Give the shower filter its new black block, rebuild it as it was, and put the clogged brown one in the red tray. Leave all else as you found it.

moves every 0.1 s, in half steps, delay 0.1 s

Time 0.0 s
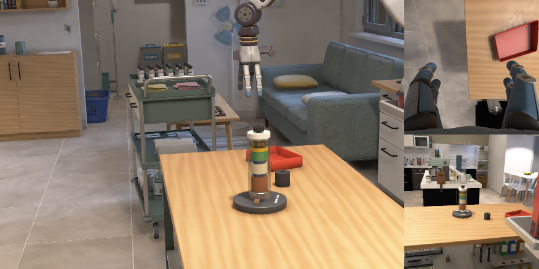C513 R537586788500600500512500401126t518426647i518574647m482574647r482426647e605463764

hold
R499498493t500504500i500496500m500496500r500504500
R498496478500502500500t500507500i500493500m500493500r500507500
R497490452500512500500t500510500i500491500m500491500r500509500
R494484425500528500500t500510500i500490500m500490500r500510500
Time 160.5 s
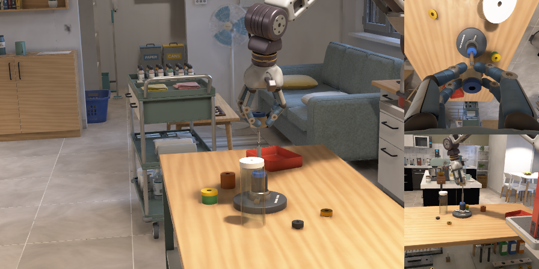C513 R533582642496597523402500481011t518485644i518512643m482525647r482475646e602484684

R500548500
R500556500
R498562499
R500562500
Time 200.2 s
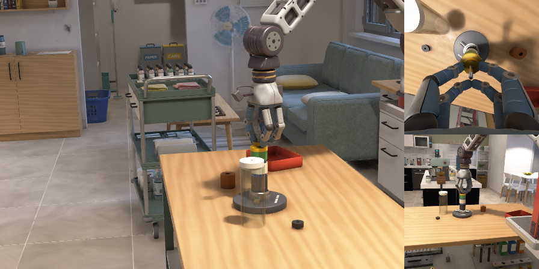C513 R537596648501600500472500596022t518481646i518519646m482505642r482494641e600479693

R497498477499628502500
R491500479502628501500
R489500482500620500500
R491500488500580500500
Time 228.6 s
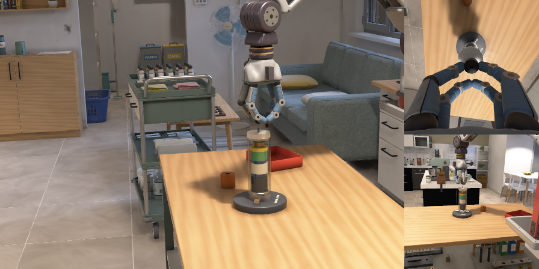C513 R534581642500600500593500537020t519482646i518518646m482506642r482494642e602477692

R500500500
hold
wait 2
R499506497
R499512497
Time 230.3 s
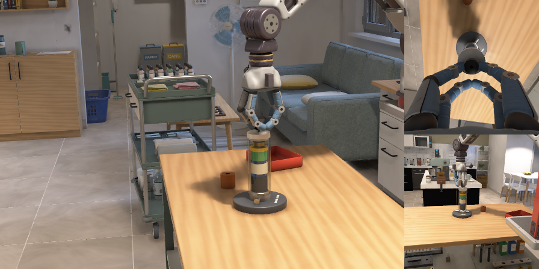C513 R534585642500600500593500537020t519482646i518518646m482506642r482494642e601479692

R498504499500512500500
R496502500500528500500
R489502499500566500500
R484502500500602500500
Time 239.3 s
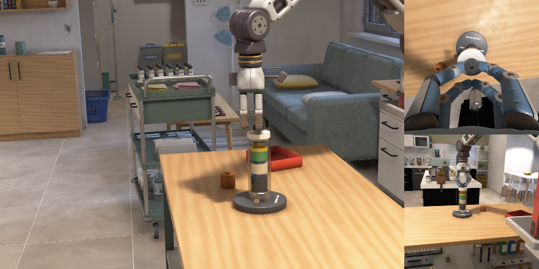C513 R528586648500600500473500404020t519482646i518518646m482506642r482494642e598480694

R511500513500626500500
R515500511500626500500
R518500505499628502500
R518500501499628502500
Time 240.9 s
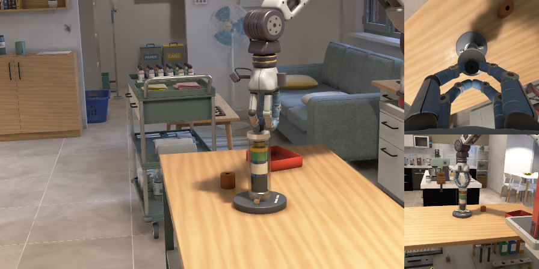C513 R536586644500600500557500582020t518483646i518519647m482506642r482494642e602477692

hold
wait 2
Rt500508497i500488496m500495498r500505498
Rt500499500i500499500m500499500r500501500
R498500499500496500500i500501500m500501500r500499500
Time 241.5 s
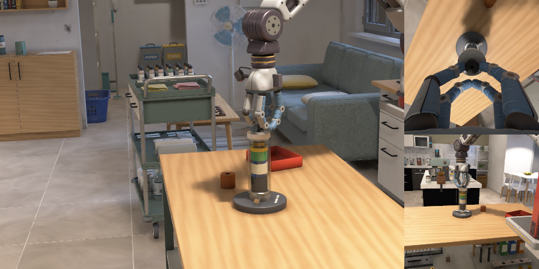C513 R535586643500600500568500574022t518482646i518520647m482506643r482494643e602477692

R499500502500494500500t500499500
R501502503500484500500t500499500m500501500r500499500
R502502504500472500500i500500499m500501500r500499500
R503500506500448500500t500495500i500504499m500505500r500495500
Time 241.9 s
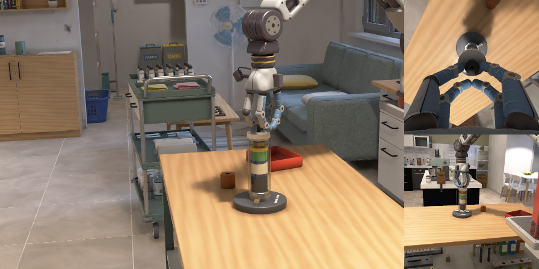C513 R536586644500600500560500580025t518481646i518522647m482508643r482492643e602477692

R506500510499424502500t500492500i500508499m500514502r500486502
R505500515499400502500i500509500m500516503r500484503
R503500518500384500500i500504500m500513503r500486503
R499500518501378498500i500499500m500508502
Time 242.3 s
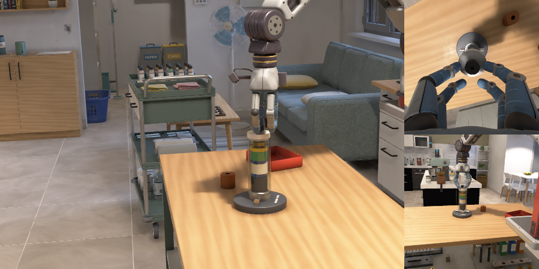C513 R536586646500600500500500600041t518473646i518530646m482523645r482477645e603475694

R495500518500376500500r500496501
R491500516500378500500
R489500515500378500500m500502500r500499500
R486500513500376500500m500501500r500499500
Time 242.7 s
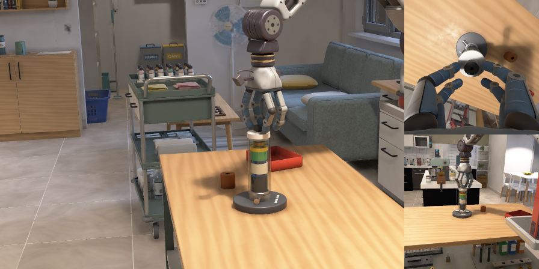C513 R535586649500600500425500566039t518473646i518528646m482527646r482474646e602475696

R483500509500376500500
R482500503500376500500
R482500499500378500500
R483500497500378500500
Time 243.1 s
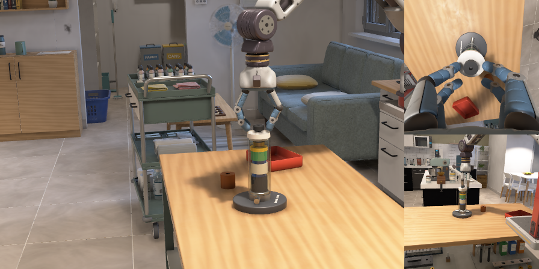C513 R532586651500600500401500487039t518473646i518528646m482527646r482473646e600477696

R482500495500376500500
R485500489500376500500
R487500486500376500500
R491500483500378500500
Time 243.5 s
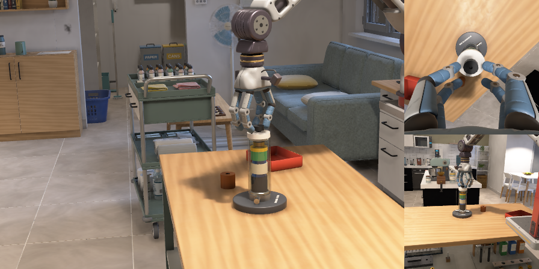C513 R529586649500600500445500417039t518473646i518528646m482527646r482473646e598479695

R494500483500378500500
R498500483500376500500
R502500480500376500500
R505500482500376500500
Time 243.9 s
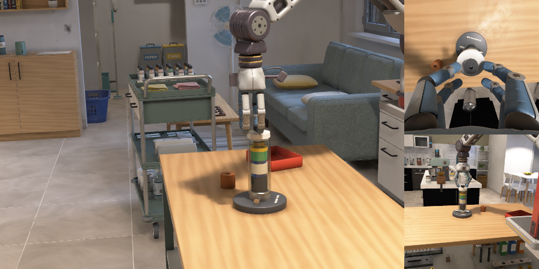C513 R528586645500600500526500403039t518473646i518528646m482527646r482473646e598481693

R509500484500378500500
R512500486500378500500
R516500488500378500500
R518500492500376500500
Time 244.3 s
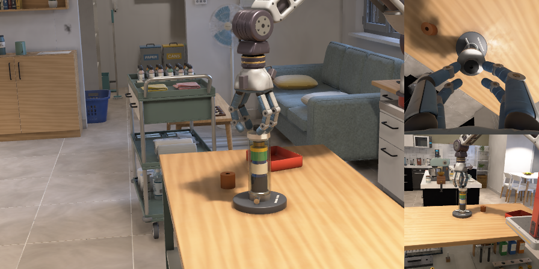C513 R530586642500600500590500456039t518473646i518528646m482527646r482473646e599481691

R518500497500384500500
R510500499500424500500
R504500500500468500500
hold
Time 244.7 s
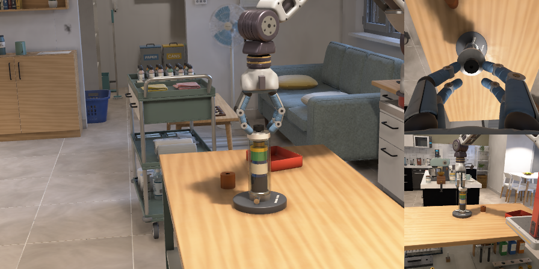C513 R533586642500600500600500510039t518473646i518528646m482527646r482473646e600480691

hold
hold
R497500501500502500500t500503500i500497500m500497500r500503500
Rt500507500i500494500m500493500r500506500
R497502501500504500500t500510500i500491500m500490500r500510500
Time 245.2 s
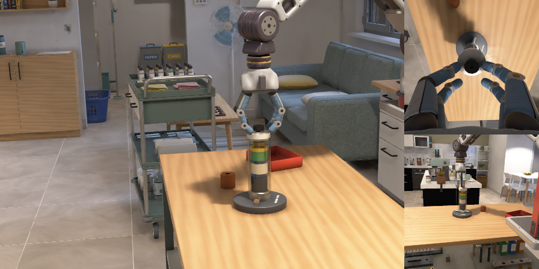C513 R532586642500600500600500509033t518476646i518525646m482525646r482475646e600480691

Rt500504500m500493500r500507500
R500500500500504500500t500504498i500493498m500493498r500507498
R500500500500504500500t500508496i500486495m500488495r500512495
R497500501500508500500t500514494i500478491m500481491r500519491
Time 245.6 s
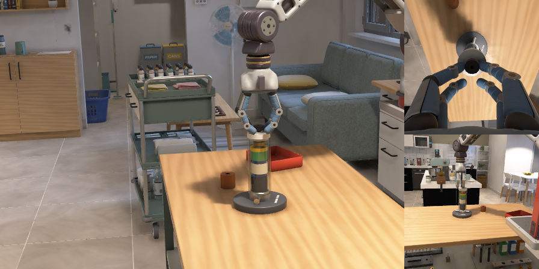C513 R532586642500600500600500506022t518482645i518520646m482514644r482486644e600480691

R497500501500514500500t500514495i500478491m500484493r500516493
R495498501500536500500t500514495i500477491m500490496r500510496
R490498501500560500500t500514495
R486500504500588500500
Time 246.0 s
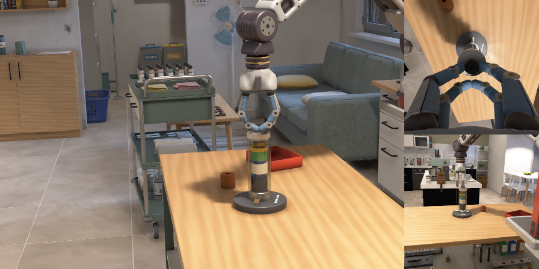C513 R531586642500600500599500483020t518483645i518519646m482506641r482494641e600480691

R484500507500610500500
R484500512500622500500
R488500514500626500500
R491500516500626500500
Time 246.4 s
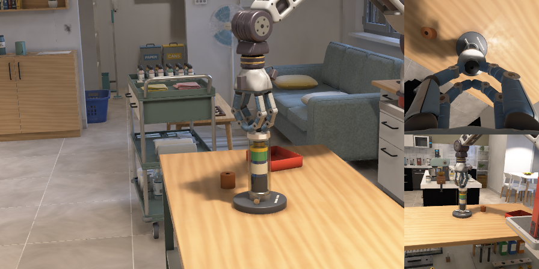C513 R528586644500600500556500417020t518483646i518519646m482506641r482494641e598481692

R495500518500626500500
R498500520500626500500
R501500519500626500500
R506500517500626500500
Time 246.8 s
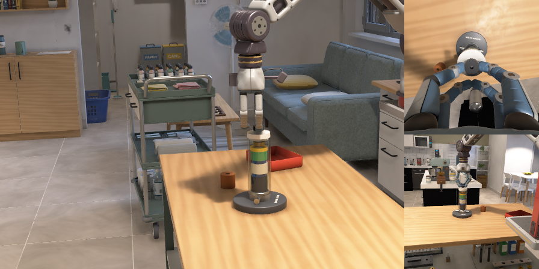C513 R528586648500600500473500404020t518482646i518519646m482506641r482494641e598480694

R510500515500626500500
R512500511500626500500
R516500509500626500500
R518500505500628500500
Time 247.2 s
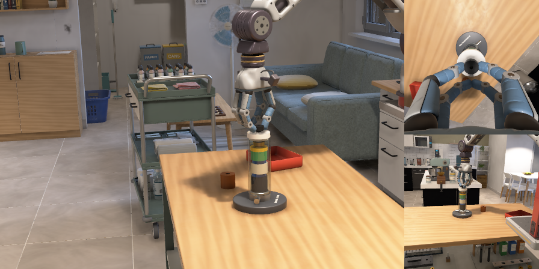C513 R530586651500600500409500458020t518482646i518518646m482506641r482494641e599477696

R518500501500628500500
R518500497500626500500
R517500494500626500500t500516494i500480492
R516500488500626500500
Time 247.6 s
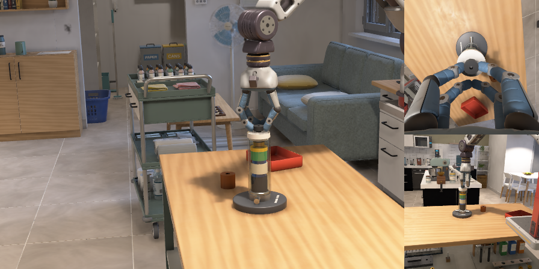C513 R534586651500600500410500543020t518482646i518518646m482506641r482494641e602475696

R512500486500626500500
R510500483502626501500
R505500482502626501500
R502500480500626500500
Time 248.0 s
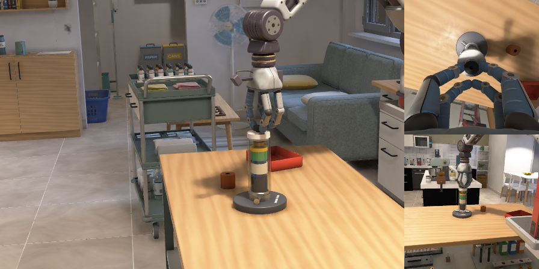C513 R537586648500600500474500597020t518482646i518519646m482506641r482494641e603475694

R498500480500626500500i499478491
R493500480500626500500
R491500483502618501500
R493500489500578500500
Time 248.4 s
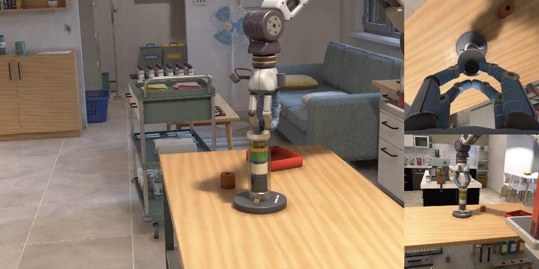C513 R536586644500600500556500583020t518483646i518519646m482506641r482494641e602477693

R496500495500534500500
hold
hold
Rt501515494i499478491
Rt501508497i499488496m500496498r500504498
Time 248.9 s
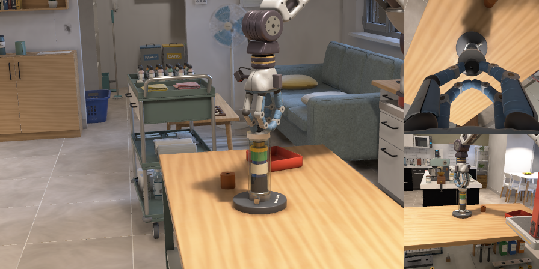C513 R535586643500600500568500574020t518483646i518519646m482506641r482494641e602477692

R500500500500498500500t499500500i500499500m500499500r500501500
Rt500499500i500501500m500501500r500499500
R499500502500496500500t500499500
R501502503500490500500t500499500m500501500r500499500
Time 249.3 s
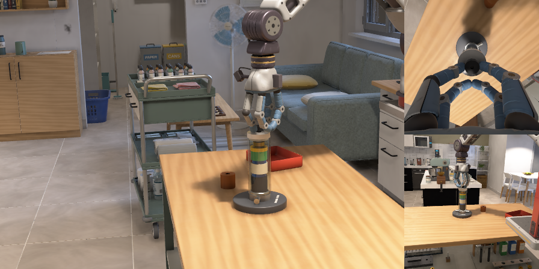C513 R535586643500600500567500574024t518481646i518521647m482507642r482493642e602477692

R501502503500480500500i500500499m500501500r500499500
R504500505500462500500t500495500i500504500m500505501r500495501
R505500507500436500500t500491500i500509500m500514503r500486503
R505498512500410500500t501493500m500516504r500484504
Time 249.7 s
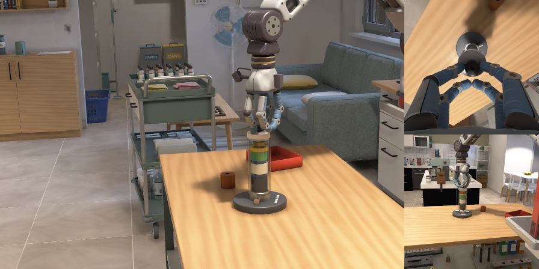C513 R536586644500600500552500586030t518478646i518523647m482510642r482490642e602477693

R503500515500392500500i500503500m500513503r500487503
R501500519500382500500m500508502r500492502
R498500520500378500500
R495500518500376500500i500499500
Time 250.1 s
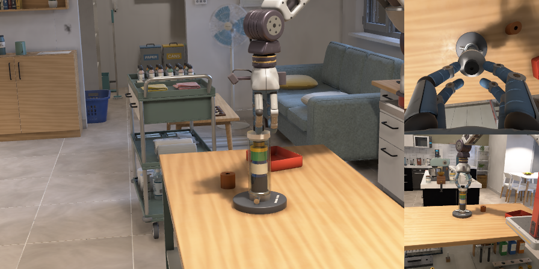C513 R536586647500600500479500598040t519473646i518529647m482525646r482474646e603475695

R491500516500376500500m500502500
R488500514500376500500r500499500
R485500510500378500500
R483500506500378500500
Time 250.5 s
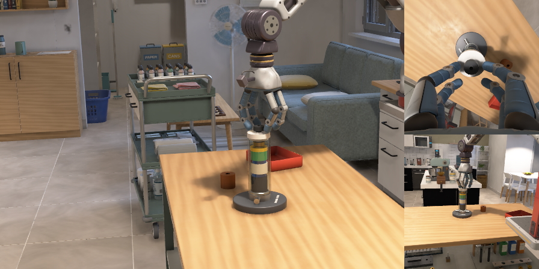C513 R534586650500600500413500549039t519473646i518528647m482527647r482473646e602475696

R481500501500376500500
R480500498500376500500
R482500495500376500500
R484500491500378500500
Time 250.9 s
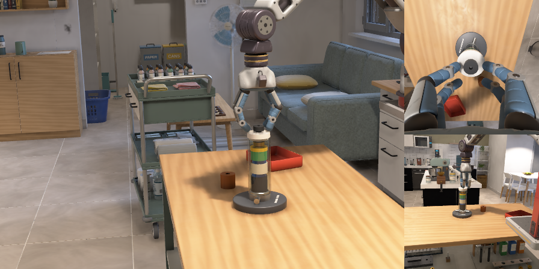C513 R531586651500600500406500466039t519473646i518528647m482528646r482473646e600477696

R486500488500378500500
R490500485500376500500
R493500484500376500500
R497500482500376500500
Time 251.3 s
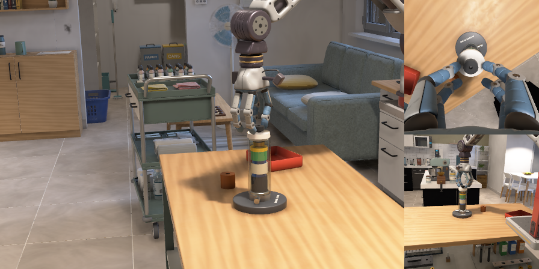C513 R528586648500600500463500407039t519473646i518528647m482528646r482473646e598480694

R499500481500378500500
R504500481500378500500
R507500483500376500500
R511500485500376500500
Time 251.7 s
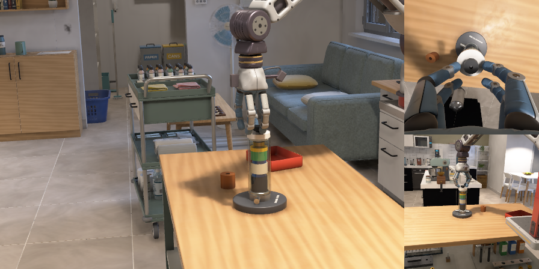C513 R528586644500600500546500411039t519473646i518528647m482528646r482473646e598481692

R514500487500376500500
R517500491500378500500
R517500494500378500500
R514498496500402500500
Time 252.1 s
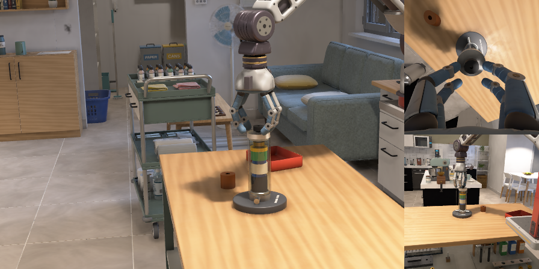C513 R531586642500600500597500476039t519473646i518528647m482528646r482473646e600480691

R508500498500448500500
R503500499500484500500
hold
hold
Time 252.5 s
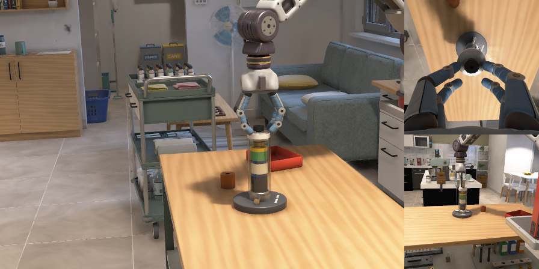C513 R533586642500600500600500510039t519473646i518528647m482528646r482473646e600480691

R499500502500502500500t500501500i500498500m500498500r500502500
Rt500505500i500495500m500495500r500505500
R499502502500504500500t500508500i500491500m500492500r500508500
Rt500510500i500489500m500490500r500510500
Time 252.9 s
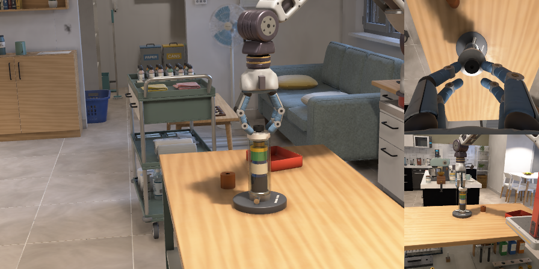C513 R532586642500600500600500509030t519477646i518523647m482523647r482477647e600480691

R500500500500504500500t500502499i500496499m500496499r500504499
R500500500500504500500t500506497i500490496m500490496r500510496
R500500500500508500500t500511495i500482492m500484493r500516493
R497500501500516500500t500515495i500478491m500481492r500519492
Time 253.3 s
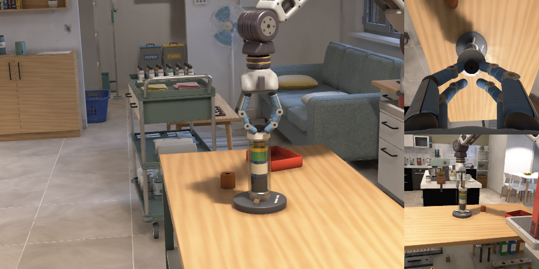C513 R532586642500600500600500505021t519481645i518519646m482511643r482489643e600480691

R495498501500536500500t500514495m500487495r500513495
R490498501500560500500t500515495i500478491m500491497r500509497
R486498504500588500500
R484500507500610500500
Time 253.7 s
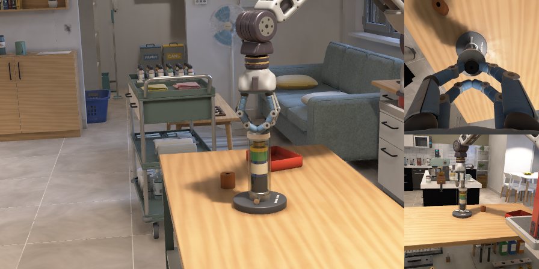C513 R531586642500600500594500467020t518482646i518519646m482506642r482494642e599481692

R484500512500622500500
R488500514500626500500
R490500517500626500500
R495498518500626500500
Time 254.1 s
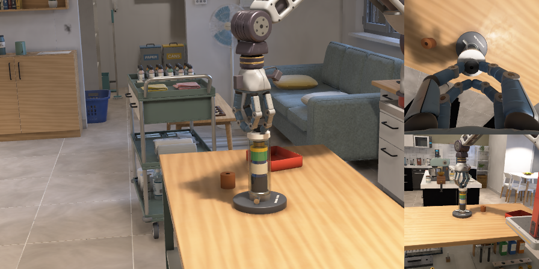C513 R528586645500600500537500407020t518482646i518519646m482506642r482494642e598481693

R498500520500626500500
R503500520500626500500
R506500517500626500500
R510500515500626500500
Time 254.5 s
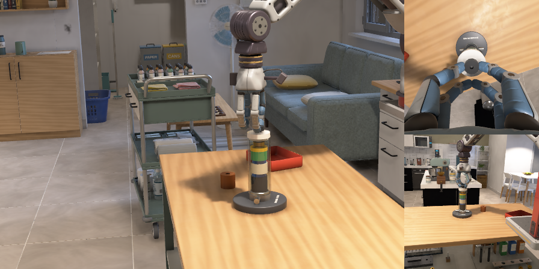C513 R528586649500600500453500412020t518482646i518519646m482506642r482494642e598479695

R514498512500626500500
R517500510500626500500
R518500505500626500500
R520500502500626500500
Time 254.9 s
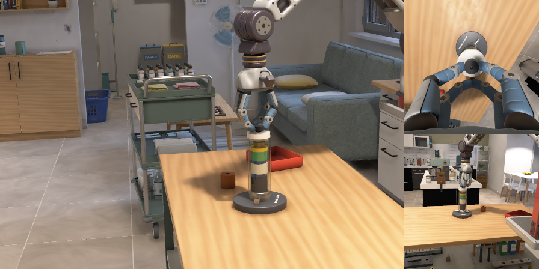C513 R531586651500600500402500479020t518482646i518518646m482506642r482494642e600477696

R517500498500626500500
R517500494500626500500
R515500490499626502500
R514500487499628502500
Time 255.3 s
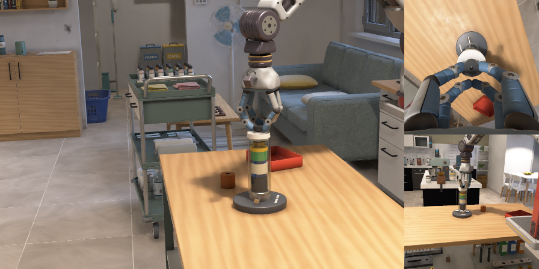C513 R535586650500600500421500561020t518482646i518518646m482506642r482494642e602475696

R512500484500628500500
R505500482500626500500
R502500480500626500500
R499500481500626500500
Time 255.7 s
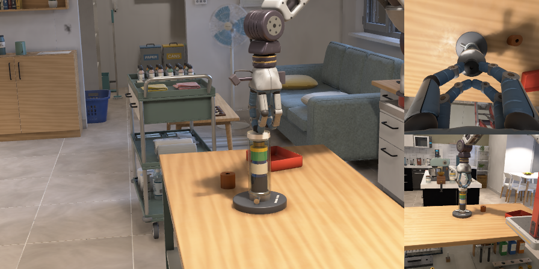C513 R537586647500600500496500600020t518482646i518518646m482506642r482494642e603475694

R495500481500626500500
R491500483500618500500
R493500489500578500500
R496498495500534500500
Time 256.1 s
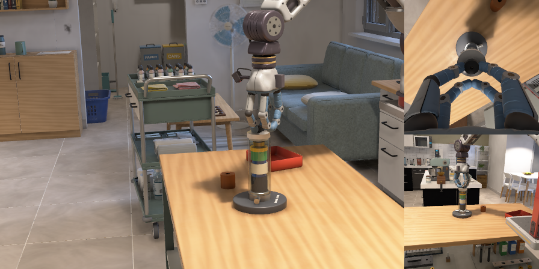C513 R536586644500600500566500575020t518482646i518519646m482506642r482494642e602477692

hold
hold
R500500500500498500500t500512496i500483494m500493497r500507497
R500500500500496500500t500504499i500494498m500498499r500502499
Rt500499500i500500499m500501500r500499500
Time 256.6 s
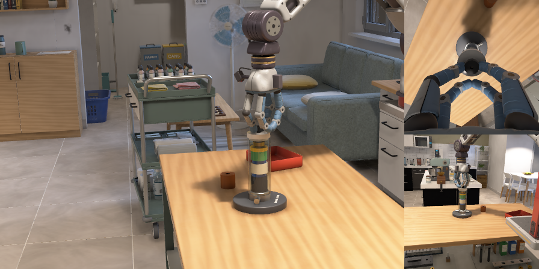C513 R536586643500600500567500574021t518482646i518519646m482506642r482494642e602477692

R501500503500496500500i500500499
R501500503500486500500t500499500i500500499m500501500r500499500
R502500504500472500500t500499500
R505500507500448500500t500497499i500503500m500503500r500497500
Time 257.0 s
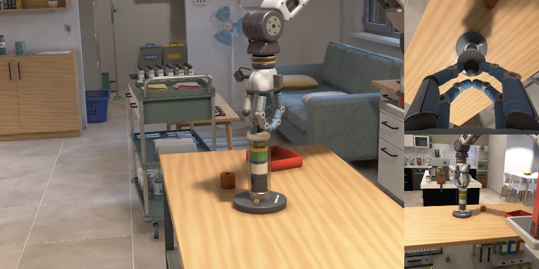C513 R536586644500600500562500578025t518480646i518521646m482508642r482493642e602477693

R506500510500424500500t500493500i500507501m500511502r500489502
R504500514500400500500t500492500i500509501m500515503r500484503
R502500517500384500500i500505500m500514503r500485503
R500500521500376500500t500498500i500501500m500510502r500490502
